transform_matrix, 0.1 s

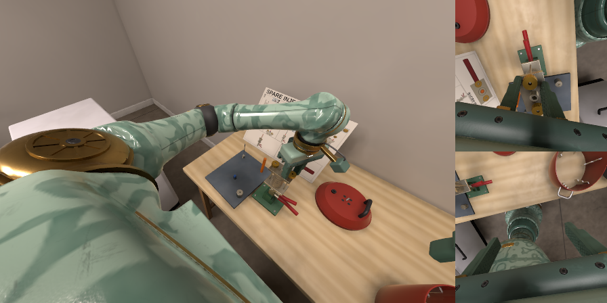R 305 -149 430, 0 0 -100, 0 -100 0, 110. L 440 105 230, 0 -1 -100, -90 44 -1, 33. Base. Camera 117 56 623, 47 47 -75, 71 -70 0
right matrix: 1.000 0.001 -0.005 0.305 0.001 -1.000 -0.001 -0.149 -0.005 0.001 -1.000 0.430; gripper: 0.110
left matrix: -0.443 -0.896 0.003 0.440 -0.896 0.443 -0.007 0.105 0.005 -0.006 -1.000 0.230; gripper: 0.033
base: 0.000 0.000 0.000

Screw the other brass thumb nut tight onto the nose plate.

right matrix: 1.000 0.001 -0.005 0.306 0.001 -1.000 -0.001 -0.149 -0.005 0.001 -1.000 0.430
left matrix: -0.331 -0.944 0.004 0.441 -0.944 0.331 -0.006 0.104 0.005 -0.006 -1.000 0.239
